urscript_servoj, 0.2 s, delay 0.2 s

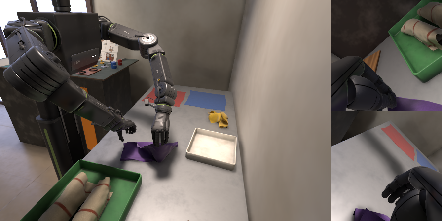R joints 86 43 -141 115 3 1 53, 335 -97 871, 1 14 -99, 4 99 14, 40, tips 13 13 104, 18 65 105, 4 66 105, -10 66 103, -23 68 92. L joints 82 -6 -119 56 -40 25 126, 513 -188 936, 1 -14 -99, -8 99 -14, 0, tips 11 -36 105, 15 -43 105, 4 -44 106, -11 -39 102, -23 -40 92. Torso joints 831. Base. Camera 678 -727 1383, -21 85 -48, 97 25 3
servoj([1.5020, 0.7567, -2.4628, 1.9995, 0.0588, 0.0123, 0.9195]) # right
rq_move(129) # right
set_thumb([0.013, 0.013, 0.104]) # right
set_index([0.018, 0.065, 0.105]) # right
set_middle([0.004, 0.066, 0.105]) # right
set_ring([-0.010, 0.066, 0.103]) # right
set_little([-0.023, 0.068, 0.092]) # right
servoj([1.4233, -0.1119, -2.0818, 0.9806, -0.7054, 0.4287, 2.1922]) # left
rq_move(255) # left
set_thumb([0.011, -0.036, 0.105]) # left
set_index([0.015, -0.043, 0.105]) # left
set_middle([0.004, -0.044, 0.106]) # left
set_ring([-0.011, -0.039, 0.102]) # left
set_little([-0.023, -0.040, 0.092]) # left
set_torso([0.831])
set_base([0.000, 0.000, 0.0000])

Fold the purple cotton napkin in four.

servoj([1.5291, 0.6483, -2.5065, 1.9745, 0.1029, -0.0480, 0.9604]) # right
rq_move(128) # right
servoj([1.4230, -0.1111, -2.0815, 0.9805, -0.7049, 0.4293, 2.1910]) # left
set_thumb([0.016, -0.063, 0.093]) # left
set_index([0.017, -0.028, 0.100]) # left
set_middle([0.004, -0.035, 0.102]) # left
